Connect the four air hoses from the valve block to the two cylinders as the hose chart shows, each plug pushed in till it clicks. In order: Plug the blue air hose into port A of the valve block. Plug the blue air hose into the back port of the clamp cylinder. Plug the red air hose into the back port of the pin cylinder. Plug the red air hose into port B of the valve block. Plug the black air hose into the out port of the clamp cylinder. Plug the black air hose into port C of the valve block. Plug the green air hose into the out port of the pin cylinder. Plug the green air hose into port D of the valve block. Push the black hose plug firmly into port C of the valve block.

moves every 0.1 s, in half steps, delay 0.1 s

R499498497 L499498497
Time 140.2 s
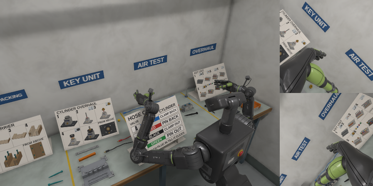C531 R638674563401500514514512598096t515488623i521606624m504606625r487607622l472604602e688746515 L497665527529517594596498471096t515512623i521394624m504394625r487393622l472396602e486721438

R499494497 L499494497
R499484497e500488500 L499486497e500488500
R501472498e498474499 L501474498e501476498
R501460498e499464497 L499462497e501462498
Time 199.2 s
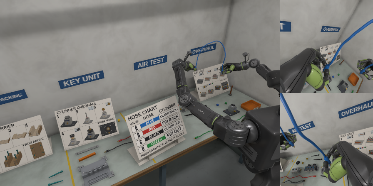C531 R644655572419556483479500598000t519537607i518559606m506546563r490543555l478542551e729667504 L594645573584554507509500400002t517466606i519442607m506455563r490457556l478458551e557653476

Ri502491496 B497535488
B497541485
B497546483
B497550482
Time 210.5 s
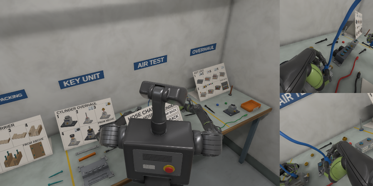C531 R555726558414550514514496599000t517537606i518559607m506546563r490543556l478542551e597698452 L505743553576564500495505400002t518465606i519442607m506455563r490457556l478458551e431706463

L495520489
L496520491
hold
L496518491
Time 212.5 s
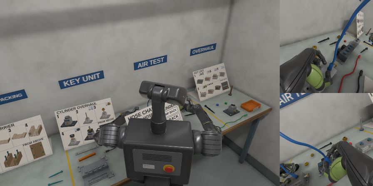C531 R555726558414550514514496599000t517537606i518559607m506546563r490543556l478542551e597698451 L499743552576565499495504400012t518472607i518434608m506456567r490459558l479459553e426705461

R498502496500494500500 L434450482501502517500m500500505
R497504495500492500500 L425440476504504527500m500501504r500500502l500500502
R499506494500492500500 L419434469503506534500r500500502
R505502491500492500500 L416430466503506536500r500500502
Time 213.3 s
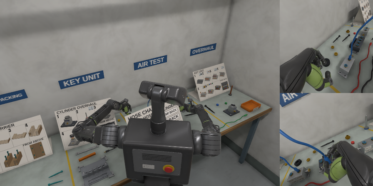C531 R556728556413550506504496600000t517537606i518559607m506546563r490543556l478542551e595697454 L465720542545589499488504401012t518472606i517434608m506457574r490460565l478460559e400685454

R524494485497494499500 L419434467503506536500l501501500
R526494484500496500500 L426440468504506533500
R525492486 L436448470503504530500
R521494488500498500500 L452460478501504522500
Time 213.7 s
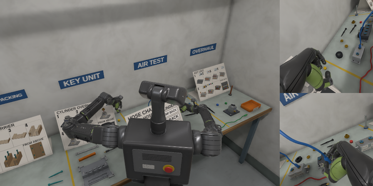C531 R561727553413550502500497600000t517537606i518559607m506546563r490543556l478542551e597696453 L447707536520598500484503401012t518472606i517434608m506457574r490460566l479461560e391674448

R515494491 L469472486500504515500
L485484492
R504498498t503511494i502491495
R501498497
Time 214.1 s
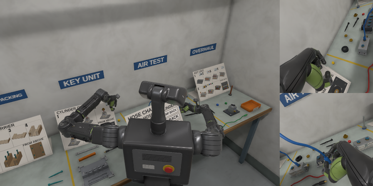C531 R564727551413550501499497600000t517537606i518559607m506546563r490543556l478542551e599696452 L439701532508600501481502402012t518472606i517434608m506457574r490460566l479461560e389669446

hold
hold
hold
hold
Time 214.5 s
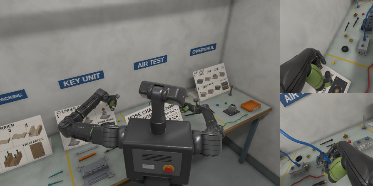C531 R564727552413550501499497600000t519537606i519559607m506546563r490543556l478542551e599696452 L439701532508600500481502402012t518472606i517434608m506457574r490460566l479461560e389669446

R503498496
hold
hold
hold
B500497503
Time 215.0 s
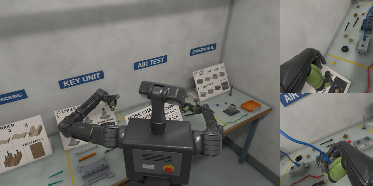C531 R564727551413550501499497600000t519537606i519559607m506546563r490543556l478542551e599696452 L439701532508600500481502402012t518472606i517434608m506457574r490460566l479461560e389669446

B499488512
B499476525
B499464538
B499453548
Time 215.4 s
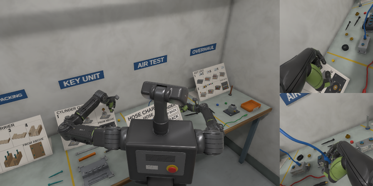C531 R562727553414550495493497600000t519537606i519559607m506546563r490543556l478542551e604696457 L437701526509600501488502401012t518472606i517434608m506457574r490460566l479461560e394669436

B499445557
R504498499 L504498499 B499440562
B500437565
B500437565
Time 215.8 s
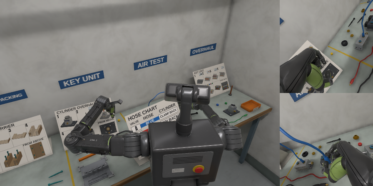C531 R558727557416550480475497597000t519537606i519559607m506546563r490543556l478542551e616695470 L441701507508600503506502400012t518472606i517434608m506457574r490460566l479461560e413669412

B500441562
B499447556
B499455547
B499465536
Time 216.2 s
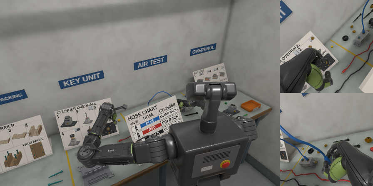C531 R553727560420550467460497592000t519537606i519559607m506546563r490543556l478542551e622695481 L445701493507600504521502402012t518472606i517434608m506457574r490460566l479461560e430669396

B499477523
B500490511
B502493509
B506485518
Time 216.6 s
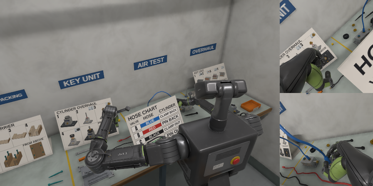C531 R551727561422550462455498589000t519537606i519559607m506546563r490543556l478542551e626695488 L447701487507600504527502404012t518472606i517434608m506457574r490460566l479461560e441669387

B510472532
B515460544
B519450555
B522444562
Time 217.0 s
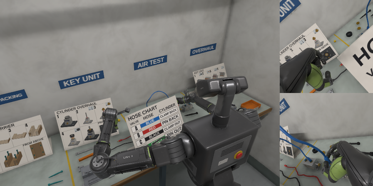C531 R543727567428550453444497583000t519537606i519559607m506546563r490543556l478542551e626695505 L449701482507600505539502408012t518472606i517434608m506457574r490460566l479461560e455670383

B523441566
B524441568
B523444566
B521449560
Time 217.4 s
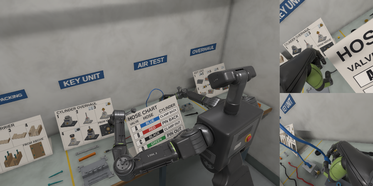C531 R531727576437550440430497572000t519537606i519559607m506546563r490543556l478542551e625695525 L454701475506600506555502416012t518472606i517434608m506457574r490460566l479461560e474669378

B518456550
B514465540
B509476527
B504488513
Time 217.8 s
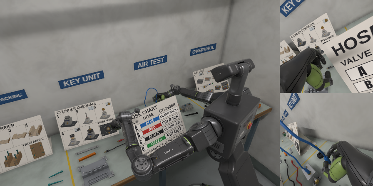C531 R520727581446550432421498561000t519537606i519559607m506546563r490543556l478542551e619695545 L458701470505600506566502425012t518472606i517434608m506457574r490460566l479461560e493669376

hold
hold
hold
hold
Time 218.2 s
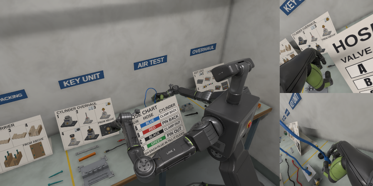C531 R519727580447550432420497560000t519537606i519559607m506546563r490543556l478542551e619696548 L457701468505600507567502426012t518472606i517434608m506457574r490460566l479461560e496669376

hold
hold
hold
hold
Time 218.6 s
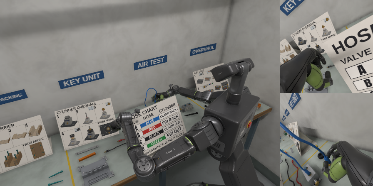C531 R519727581447550432420497560000t519537606i519559607m506546563r490543556l478542551e618695548 L458701469505600507567502425012t518472606i517434608m506457574r490460566l479461560e496669377

hold
hold
R520500504500498500500 L499488484492500507500
R538502509500496500500 L498476465484502514500
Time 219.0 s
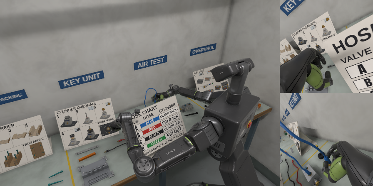C531 R520727581447550431420498560000t519537606i519559607m506546563r490543556l478542551e619696548 L457701468503600505567502426012t518472606i517434608m506457574r490460566l479461560e496669376

R560508511498494499500 L502464445475502523500
R569514507498492499500 L508458432466502530500
R572520501498490499500 L518456426461502536500
R566526494500488500500 L529458427460502538500
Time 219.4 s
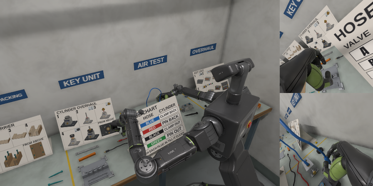C531 R531730582451550429417498556000t519537606i519559607m506546563r490543556l478542551e625697549 L457694456486598486566499425012t518472606i517434608m506457574r490460566l479461560e497664372

R557528489498490499500 L537464434464502538500
R545524487498492499500 L540470442468502535500
R532518487500494500500 L535478455477502526500
R521512491500496500500 L527486469484500517500
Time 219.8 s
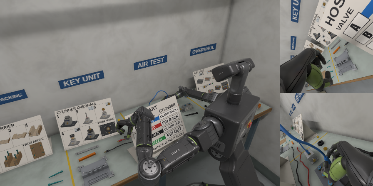C531 R543736580456550425414499550000t519537606i519559607m506546563r490543556l478542551e633701549 L464686440459583462565498424012t518472606i517434608m506457574r490460566l479461560e501658365

R510504494 L516494483491500509500
hold
R503498499
R503498499
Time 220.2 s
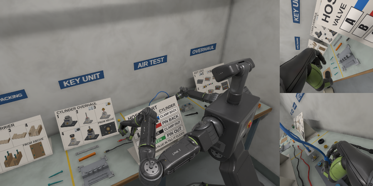C531 R544737579457550425413499549000t519537606i519559607m506546563r490543556l478542551e634701548 L466685438456580459565497424012t518472606i517434608m506457574r490460566l479461560e501658364

hold
hold
R491500479 L503496499
R479502458501500503500i501491496
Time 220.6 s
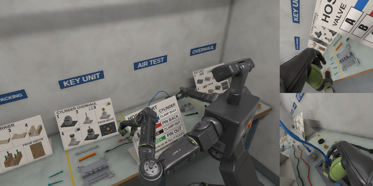C531 R543737578457550425413499549000t519537606i519559607m506546563r490543556l478542551e635702548 L466685438456580459565497424012t518472606i517434608m506457574r490460566l479461560e501658364

R473502448503500504500
R476502451503500504500
R479506462 L503498499
R483512477501500503500e492506494
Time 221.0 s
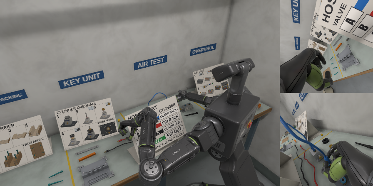C531 R538738569456550425413497549000t519538606i519560607m506546563r490543556l478542551e636706545 L466685438456580459565497424012t518472606i517434608m506457574r490460566l479461560e501658364

R489512490
R494508495
R496506498
R498504499
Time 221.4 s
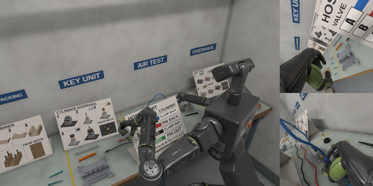C531 R535741567456550426413496549000t519538606i519560607m506546563r490543556l478542551e635707544 L466685438456580459565497424012t518472606i517434608m506457574r490460566l479461560e501658365

R498504499
R497504496
R499504497
R503504499
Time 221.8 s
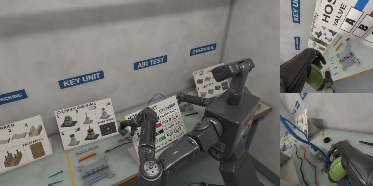C531 R534742566456550426413496549000t519538606i519560607m506546563r490543556l478542551e633708543 L466685438456580459565497424012t518472606i517434608m506457574r490460566l479461560e501658365

R505504503
R505504503
R504504502
R504504500t501512493i501490495
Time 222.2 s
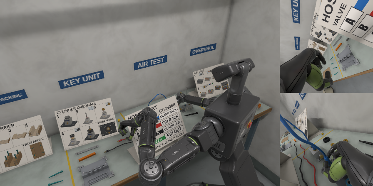C531 R535743567456550426413496549000t519538606i519560607m506546563r490543556l478542551e633707543 L466685438456580459565497424012t518472606i517434608m506457574r490460566l479461560e501658365

R504504500t501514492i502488494
Rt502516490i503486492
Rt502518489i503484491
Rt503519488i504482489
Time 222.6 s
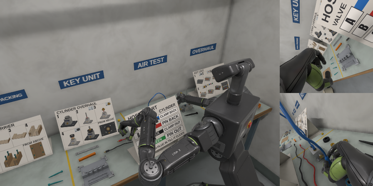C531 R535744567456550426413496549000t519539605i518560607m506546563r490543556l478542551e632708543 L466685438456580459565497424012t518472606i517434608m506457574r490460566l479461560e501658365

Rt503520486i505480487
Rt503520487i504480487
hold
R506500501504500497500
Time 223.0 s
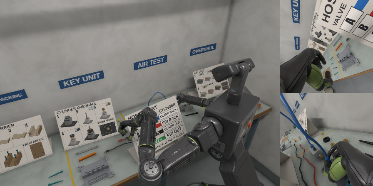C531 R535744567456550426413496549000t519539604i518560607m506546563r490543556l478542551e632708543 L466685438456580459565497424012t518472606i517434608m506457574r490460566l479461560e501658365

R507500499513500493500
R507500499520502488500
R509500500523502487500
R508500502519502490500
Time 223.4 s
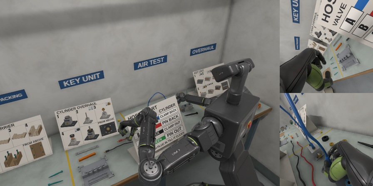C531 R535744567458560431413496549000t518539604i518560607m506546563r490543556l478542551e635707544 L466685438456580459565497424012t518472606i517434608m506457574r490460566l479461560e501658365

hold
R507500504502500496500
hold
hold
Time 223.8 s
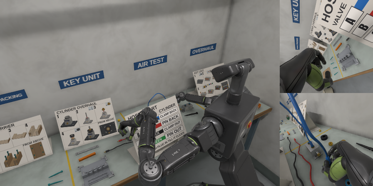C531 R535744567461565435413496549000t518540604i518560607m506546563r490543556l478542551e637706545 L466685438456580459565497424012t518472606i517434608m506457574r490460566l479461560e501658365

hold
R510504503
R510512503t503519488i505480486
R512518504
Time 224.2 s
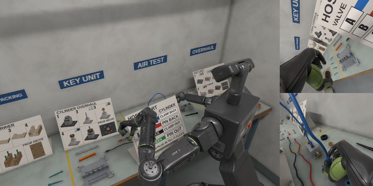C531 R535744567461565435413496549000t518540604i518560607m506546563r490543556l478542551e637706545 L466685438456580459565497424012t518472606i517434608m506457574r490460566l479461560e501658365

R514520503
R514520503
R513520505
R513520505t502517490
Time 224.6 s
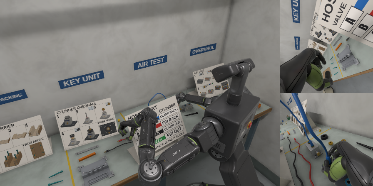C531 R535745567460565435413495549000t519540604i518560607m506546563r490543556l478542551e636707544 L466685438456580459565497424012t518472606i517434608m506457574r490460566l479461560e501658365

hold
R513520505
hold
R513520505t502518489i504480488
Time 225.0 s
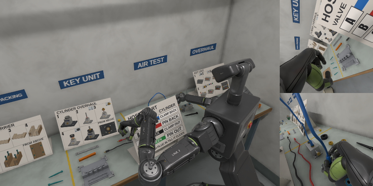C531 R535746567460565435413495548000t519540603i518560607m506546563r490543556l478542551e636707544 L466685438456580459565497424012t518472606i517434608m506457574r490460566l479461560e501658365

R513518505
R513518505
R513518505
R513518505
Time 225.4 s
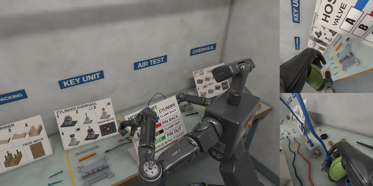C531 R535747567460565435413495549000t520541603i519560607m506546563r490543556l478542551e636707544 L466685438456580459565497424012t518472606i517434608m506457574r490460566l479461560e501658365

hold
hold
R507502504501500498500t500515492i502483491
R512504504499502497500t500506497i501493497
R513506505t500499500i500501500
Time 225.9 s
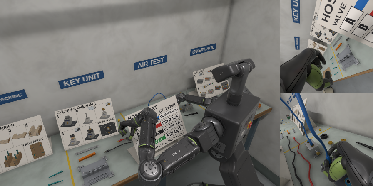C531 R535746567460565436413495549000t519540604i520560608m506546563r490543556l478542551e636707544 L466685438456580459565497424012t518472606i517434608m506457574r490460566l479461560e501658365

R513506505t500497500i499502500
R518496514501500498500t500495500i499503499
R520480522t499491502i499503499m500499505r500500503l500499501
R524468528t499492502i499502499m500498507r500498506l501498505
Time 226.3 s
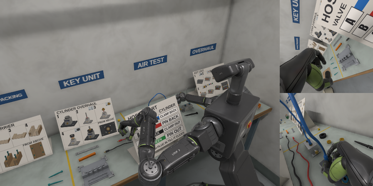C531 R537746569461566436413496549004t520537604i519565608m506546563r490543556l478542551e637707544 L466685438456580459565497424012t518472606i517434608m506457574r490460566l479461560e501658365

R525462529500500500500t498494502i499501500m500498507r500496505l500498504
R532462530508502493500t498497501m500499506r500498505l501499506
R538464527517504484500t499498500m500500505r500500502
R548476512532508474500r500501503l501499504
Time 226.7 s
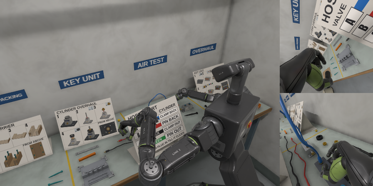C531 R543739575463570439413497550010t518529606i518566607m506543572r490540563l478540556e641703548 L466685438456580459565497424012t518472606i517434608m506457574r490460566l479461560e501658365

R552490496543512466500t500499500r500500502l500500502
R553500485547512462500
R548504482548512460500r500499501l500500501
R544510480548512460500
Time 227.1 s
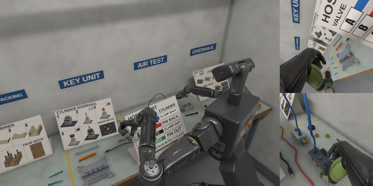C531 R554738576480592467418502557012t518528606i518566607m506544574r490541565l478539559e655696552 L466685438456580459565497424012t518472606i517434608m506457574r490460566l479461560e501658364

R542516477548512460500r500500501
R542520472548510460500
R538524466548510460500
R534528461546510463500
